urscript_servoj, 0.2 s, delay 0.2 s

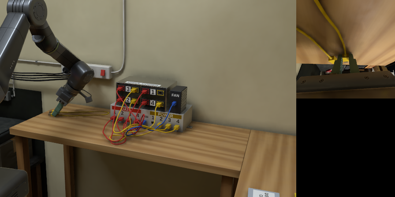R joints 7 53 68 35 73 -119, 612 -2 16, -7 57 -82, -99 -13 0, 16. Torso joints 360. Camera -706 -683 494, 94 19 -27, 20 -98 2
servoj([0.1308, 0.9249, 1.1810, 0.6142, 1.2719, -2.0848])
rq_move(217)
set_torso([0.360])

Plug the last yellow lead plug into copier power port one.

servoj([0.1337, 0.8968, 1.1922, 0.6129, 1.2833, -2.0699])
rq_move(255)
